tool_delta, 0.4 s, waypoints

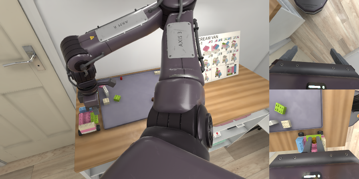R -166 437 332, 0 100 0, 30 1 -96, 14. L -441 406 40, 0 100 0, -45 0 -89, 110. Base. Head -63 43. Camera 546, 0 69 73, 100 0 0

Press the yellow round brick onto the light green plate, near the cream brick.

R494522508499500500486 L500500500500500500500 B500500500
